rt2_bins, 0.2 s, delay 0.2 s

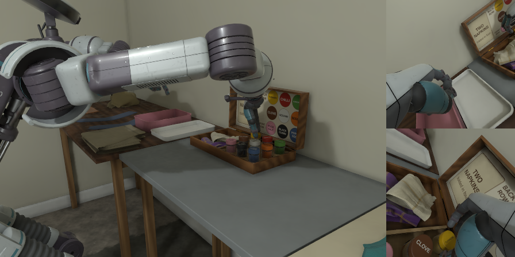R 854 -218 88, 15 -11 -98, 68 73 2, 53, tips 22 22 153, 30 95 154, 5 95 154. L 646 277 207, 8 -1 -100, -98 17 -8, 0, tips 44 -96 117, 41 -136 150, 8 -50 80. Base. Camera -131 -1148 497, 56 78 -28, 81 -59 -4

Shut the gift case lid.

0 117 128 147 126 125 138 127 128 126 128 128 129 128 128 130 128 128 128 128 128 128 128 255 128 128 128 128 128 128 128 128 128 128 128 128
